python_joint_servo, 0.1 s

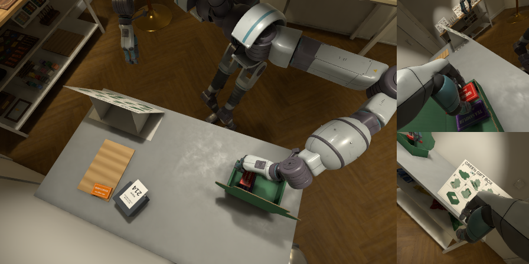R joints 74 101 -59 143 89 -37 -1, 446 -299 1027, 6 7 -100, 70 71 9, 28, tips 22 34 153, 30 82 155, 6 82 155. L joints 106 115 -93 119 124 -58 -72, 383 550 983, 7 0 -100, -47 88 -3, 43, tips 21 -20 153, 30 -82 154, 6 -83 154. Torso joints 465. Base. Camera 642 578 1893, -20 -32 -93, -78 62 -5
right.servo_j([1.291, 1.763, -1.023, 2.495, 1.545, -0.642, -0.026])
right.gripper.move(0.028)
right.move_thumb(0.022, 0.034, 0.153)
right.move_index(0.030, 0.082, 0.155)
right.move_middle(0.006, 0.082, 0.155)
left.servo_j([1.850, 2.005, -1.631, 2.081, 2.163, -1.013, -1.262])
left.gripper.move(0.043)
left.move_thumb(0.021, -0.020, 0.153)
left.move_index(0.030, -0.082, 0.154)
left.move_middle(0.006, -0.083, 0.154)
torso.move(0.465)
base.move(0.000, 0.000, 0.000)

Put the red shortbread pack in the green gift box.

right.servo_j([1.290, 1.762, -1.023, 2.494, 1.543, -0.643, -0.025])
left.servo_j([1.864, 2.032, -1.652, 1.981, 2.206, -1.096, -1.395])
left.gripper.move(0.028)
left.move_thumb(0.023, -0.043, 0.149)
left.move_index(0.030, -0.069, 0.151)
left.move_middle(0.006, -0.077, 0.152)
